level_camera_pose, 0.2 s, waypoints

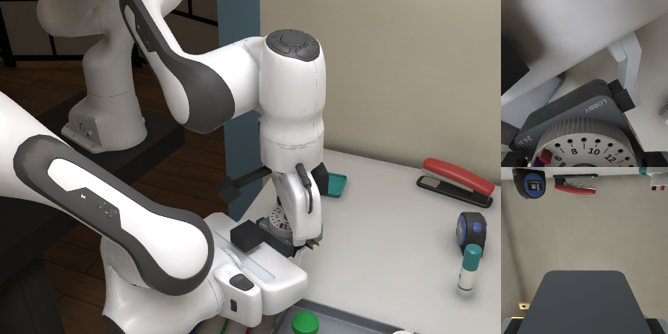R 28 625 720, 75 0 66, -66 0 75, 75. L 46 597 737, 0 100 0, -19 0 98, 80. Camera 757, -1 56 83, 100 2 0
R507656430575500566434500575075 L512649434500600500481500598080

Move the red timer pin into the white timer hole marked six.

R507656430575500566434500575064
